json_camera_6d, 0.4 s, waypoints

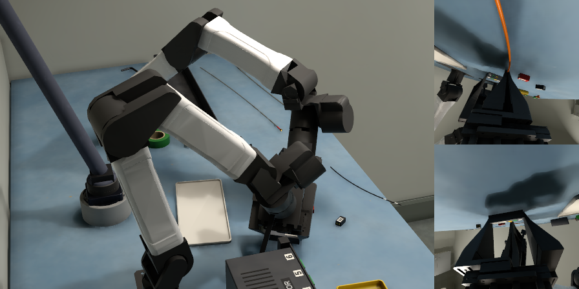R 127 172 1326, 23 27 94, -96 -11 27, 61. L 153 122 1409, -13 97 -18, 99 13 -1, 1. Camera 831, -4 -86 -50
{"right": {"position": [0.127, 0.172, 1.326], "rotation": [-0.175, 0.957, -0.232, -0.957, -0.110, 0.267], "gripper": 0.061}, "left": {"position": [0.153, 0.122, 1.409], "rotation": [-0.017, 0.178, 0.984, 0.991, 0.133, -0.007], "gripper": 0.001}}

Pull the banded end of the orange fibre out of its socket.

{"right": {"position": [0.128, 0.171, 1.325], "rotation": [-0.170, 0.959, -0.227, -0.958, -0.106, 0.268], "gripper": 0.051}, "left": {"position": [0.149, 0.121, 1.408], "rotation": [-0.026, 0.181, 0.983, 0.989, 0.147, -0.001], "gripper": 0.016}}
